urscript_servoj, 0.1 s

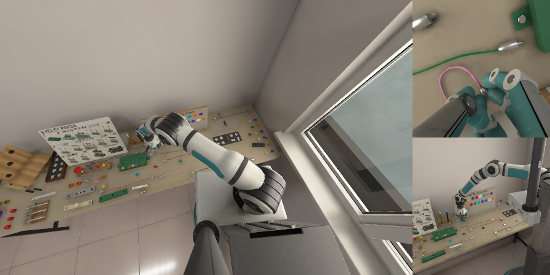R joints -52 77 60 0 42 30, 473 520 52, 1 1 -100, 93 37 2, 24, tips 0 28 100, 15 -5 147, 11 12 146, -10 12 146, -15 -5 147. Torso joints 869. Base. Camera 8 186 996, 48 -4 -88, -8 -100 0
servoj([-0.8997, 1.3482, 1.0450, -0.0040, 0.7278, 0.5244])
rq_move(217)
set_thumb([0.000, 0.028, 0.100])
set_index([0.015, -0.005, 0.147])
set_middle([0.011, 0.012, 0.146])
set_ring([-0.010, 0.012, 0.146])
set_little([-0.015, -0.005, 0.147])
set_torso([0.869])
set_base([0.000, 0.000, 0.0000])

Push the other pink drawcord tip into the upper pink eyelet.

servoj([-0.8973, 1.2343, 1.1273, -0.0042, 0.7609, 0.5482])
rq_move(241)
set_thumb([0.000, 0.028, 0.101])
set_index([0.014, -0.005, 0.146])
set_middle([-0.001, 0.010, 0.142])
set_ring([0.001, 0.012, 0.142])
set_little([-0.016, -0.005, 0.147])
set_base([0.000, 0.000, -0.0001])
